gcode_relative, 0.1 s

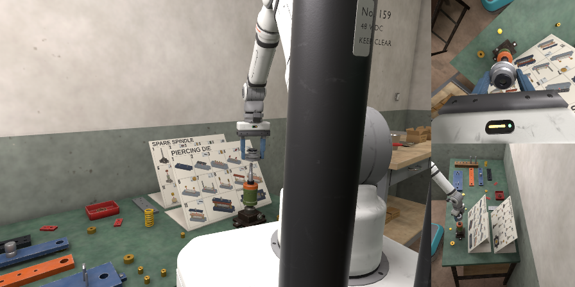R 584 -158 254, 0 -1 -100, 29 96 -1, 57. Base. Camera -225 290 462, 92 -35 -18, -35 -94 0

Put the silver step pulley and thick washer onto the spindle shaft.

G91 G1 X0.0 Y0.0 Z0.0 A0.0 B0.0 C0.0 S47.3
